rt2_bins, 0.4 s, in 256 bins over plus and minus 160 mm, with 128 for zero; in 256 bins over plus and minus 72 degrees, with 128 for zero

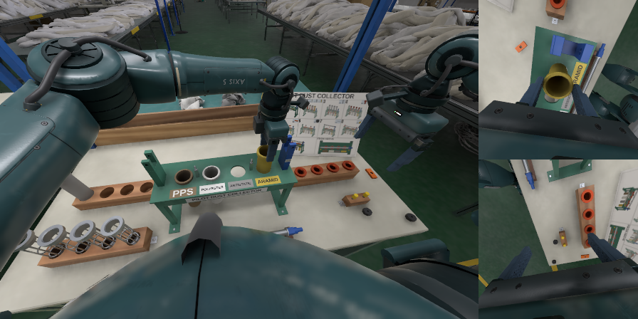R 337 -408 330, 0 0 -100, 100 0 0, 110. L 428 -151 281, 0 -1 -100, -100 0 0, 56. Base. Head -10 48. Camera 105 -12 618, 66 -11 -75, -17 -99 0

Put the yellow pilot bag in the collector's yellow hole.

0 128 128 128 128 128 128 0 129 128 90 128 128 128 143 128 128 128 128 128
